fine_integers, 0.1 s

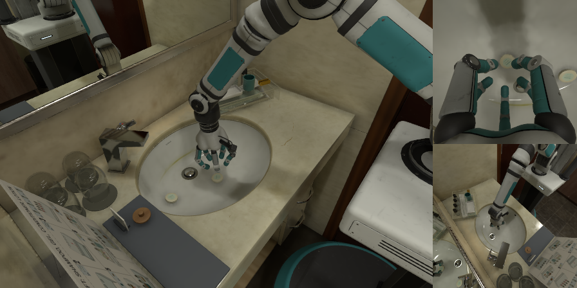R 590 89 737, -10 -3 -99, 88 47 -10, 50, tips 0 -33 146, 32 -10 147, 20 27 147, -20 27 147, -32 -10 147. Base. Camera 149 565 1416, 50 -54 -68, -76 -65 -4
58993,8852,73671,-15762,-26384,1231,5023,0,-3303,14634,3171,-1050,14692,1971,2658,14689,-1956,2685,14700,-3156,-1043,14693,0,0,0

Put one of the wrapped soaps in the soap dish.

58599,9265,72469,-15795,-26417,1244,5068,0,-3254,14697,3196,-1067,14689,1933,2589,14669,-1973,2712,14698,-3184,-1061,14693,14,4,4
